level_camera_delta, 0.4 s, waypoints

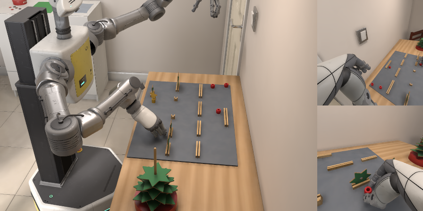R 6 869 1124, 40 87 30, 60 0 -80, 7, tips 16 34 134, 17 67 135, 7 47 76, -11 44 67. L 214 543 1655, -28 90 -32, -74 0 67, 104, tips 9 10 133, 25 -112 135, 6 -113 135, -11 -113 131. Base. Camera 893, 0 55 83, 100 1 0

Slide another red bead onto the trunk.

R497469488505501509493t501507498i501492498m500500496r500501496 L500500500i500500500m500500500 B500500500
